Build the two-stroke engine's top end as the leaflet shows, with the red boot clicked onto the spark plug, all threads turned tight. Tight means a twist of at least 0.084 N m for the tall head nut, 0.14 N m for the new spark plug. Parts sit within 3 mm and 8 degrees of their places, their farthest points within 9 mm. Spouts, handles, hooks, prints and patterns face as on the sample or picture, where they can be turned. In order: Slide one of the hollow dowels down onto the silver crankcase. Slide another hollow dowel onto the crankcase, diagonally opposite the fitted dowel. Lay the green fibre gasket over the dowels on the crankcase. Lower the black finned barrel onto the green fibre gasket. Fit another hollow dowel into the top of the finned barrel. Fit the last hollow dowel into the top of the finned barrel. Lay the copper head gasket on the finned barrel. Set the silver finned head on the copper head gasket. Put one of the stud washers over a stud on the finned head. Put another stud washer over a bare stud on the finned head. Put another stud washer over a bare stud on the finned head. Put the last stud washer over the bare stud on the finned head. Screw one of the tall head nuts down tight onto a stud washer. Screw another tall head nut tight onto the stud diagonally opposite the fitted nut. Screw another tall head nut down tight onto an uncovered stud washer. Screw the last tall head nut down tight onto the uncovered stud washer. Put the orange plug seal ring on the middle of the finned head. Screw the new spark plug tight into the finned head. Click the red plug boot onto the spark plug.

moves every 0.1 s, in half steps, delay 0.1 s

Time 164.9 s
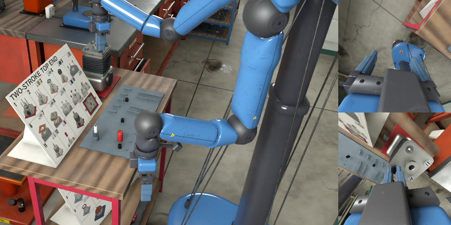C535 R441691625500600500457500590012e515653602 L498711447500600500487500599094e568674478

R502496500500616500500
R502496500500616498500
R500496500500614498500
R500496500500614500500
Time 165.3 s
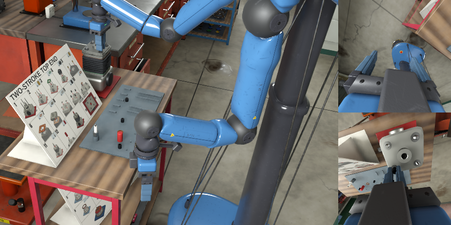C535 R441691625500600500542500591012e515653602 L498711447500600500487500599094e568674478

R500498500500614500500
R500498500500614500500
R500498500500616500500
R500498500500616500500
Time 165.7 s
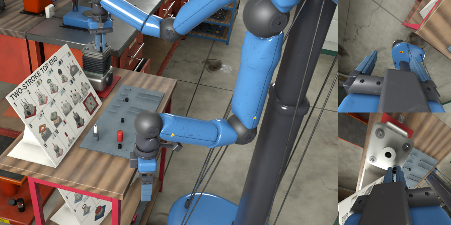C535 R441691625500600500596500527012e514652602 L498711447500600500487500599094e568674478

R500498500500614500500
R500498500500614500500
R500498500500616500500
R500498500500616500500
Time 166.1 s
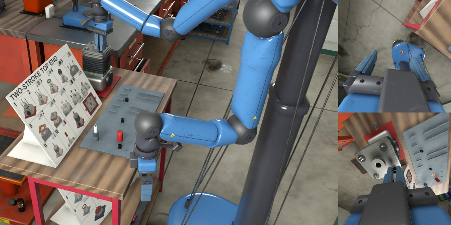C535 R441691625500600499582500443012e514652602 L498711447500600500487500599094e568674478

R500498500500614500500
R500498500500614500500
R500496500500606500510
R500496500500566500507
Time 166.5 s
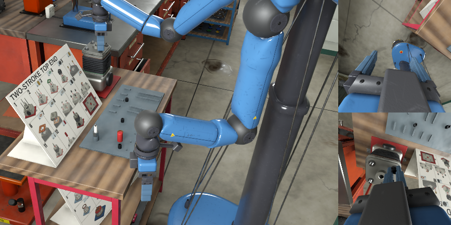C535 R441691625500600500510500401012e515653602 L498711447500600500487500599094e568674478

R500496500500524500500
hold
R502500500500492498500
R502502500500452500500
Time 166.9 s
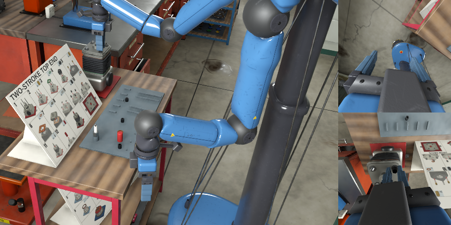C535 R441691625500600500491500400019e515652602 L498711447500600500487500599094e568674478

R500500500500408500500
R500500500500388500500
R500500500500384500500
R502500500500384500500
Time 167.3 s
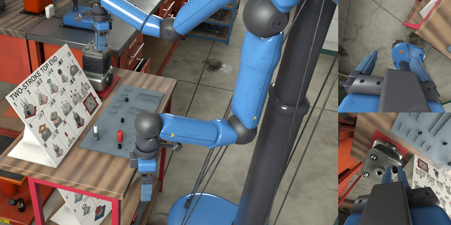C535 R441691625500600500556500417019e514652602 L498711447500600500487500599094e568674478

R502498500500386500500
R500498500500386500500
R500500500500386500500
R500500500500384500500
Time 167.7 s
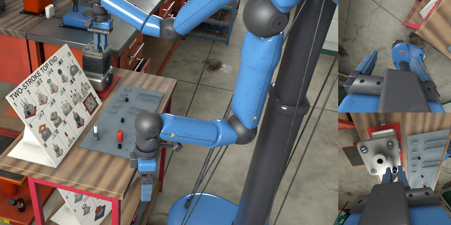C535 R441691625500600500599500489019e514652602 L498711447500600500487500599094e568674478

R500500500500386500500
R500500500500386500500
R500498498500384500500
R500498498500384500500
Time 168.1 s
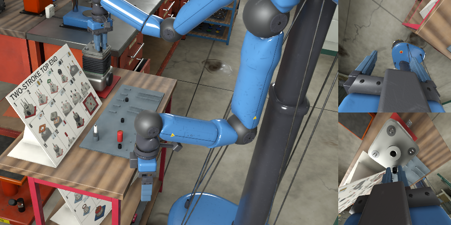C535 R441691625500600500572500569019e514652602 L498711447500600500487500599094e568674478

R502500500500386500500
R502500500500386500500
R500500500500384500500
R500500500500384500500
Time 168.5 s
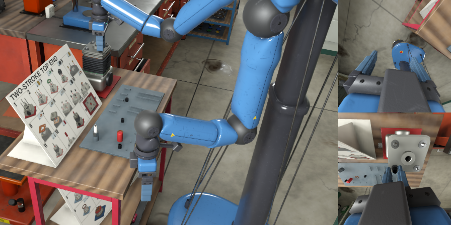C535 R441691625500600500494500600019e515653602 L498711447500600500487500599094e568674478

R500498500500386500500
R500498500500386500500
R500500500500384500500
R500500500500386500500
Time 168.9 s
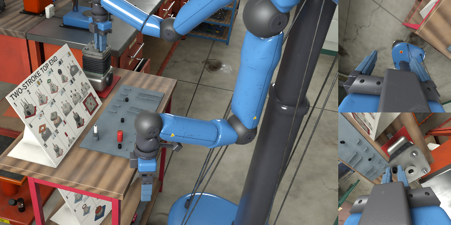C535 R441691625500600500419500559019e515652602 L498711447500600500487500599094e568674478

R500498500500386500500
R500498500500384500500
R502500500500392500481
R502500500500434502500
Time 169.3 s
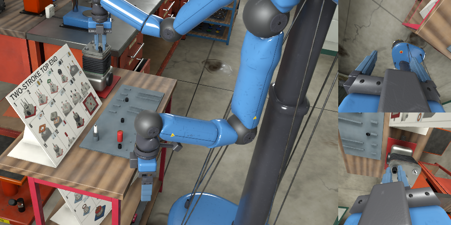C535 R441691625500600500403500477019e514652602 L498711447500600500487500599094e568674478

hold
R500500500500498500500
hold
hold
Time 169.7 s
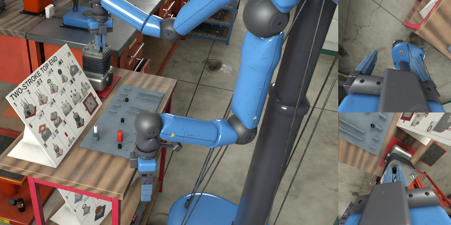C535 R441691625500600500409500458012e515653602 L498711447500600500487500599094e568674478

R500500500500500500500
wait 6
R500502502500548500500
R500502502500596500500
R500502502500614500500
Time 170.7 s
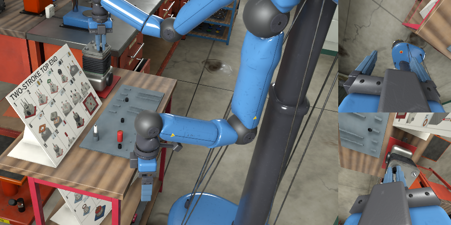C535 R441691625500600500402500482012e515652602 L498711447500600500487500599094e568674478

R500502500500616500500
R500502500500614500500
R500502500500614500500
R500502500500616500500
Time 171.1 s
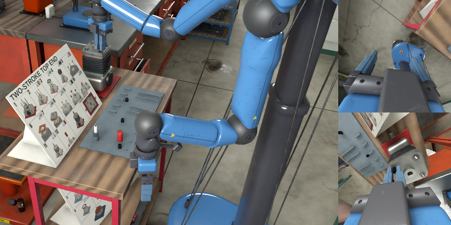C535 R441691625500600500423500564012e515652602 L498711447500600500487500599094e568674478

R502502500500616500500
R502502500498614500500
R502502500498614498500
R502502500500614498500
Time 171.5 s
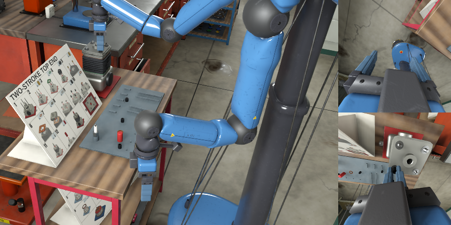C535 R440691625499600500499500600012e515653602 L498711447500600500487500599094e568674478

R502502500500614500500
R502502500500616500500
R502502500500616500500
R502502500498614500500
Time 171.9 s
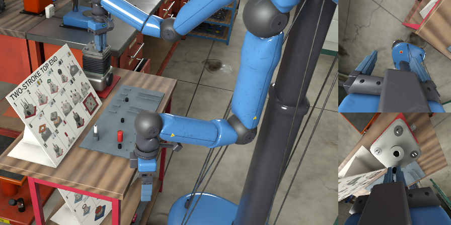C535 R441691625500600500576500565012e515652602 L498711447500600500487500599094e568674478

R502502500498614500500
R500502500500614500500
R500502500500616498500
R500502500500614500500
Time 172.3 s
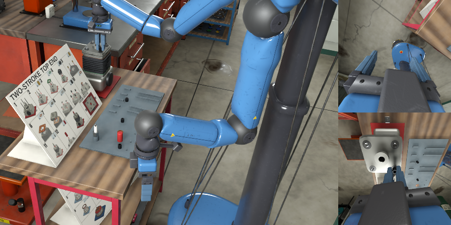C535 R441691625500600500599500483012e515652602 L498711447500600500487500599094e568674478

R500502500500614500500
R500502500500616500500
R500502500500616500500
R500502500500614500500
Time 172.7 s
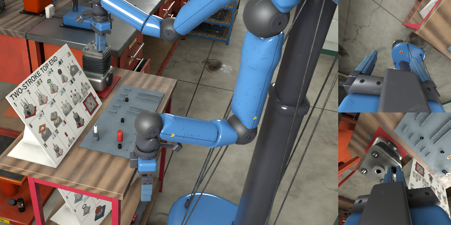C535 R441691625500600500550500414012e515652602 L498711447500600500487500599094e568674478

R500502500500606500510
R500502500500566500507
R500500500500524500500
hold
